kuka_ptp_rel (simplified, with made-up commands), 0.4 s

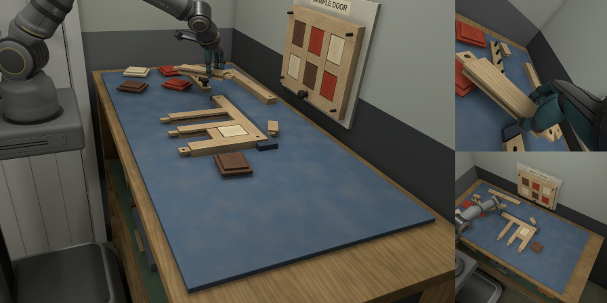R joints 23 31 20 87 26 38 -63, 586 20 97, 1 1 -100, 79 61 2, 29, tips 13 18 104, 18 59 105, 3 59 105. Torso joints 525. Base. Camera 143 -1070 482, 37 79 -49, 92 -39 6

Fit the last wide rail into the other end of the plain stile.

PTP_REL {A1 8.26, A2 2.45, A3 2.89, A4 -2.55, A5 -2.12, A6 22.74, A7 -27.44}
GRIP(13.9)
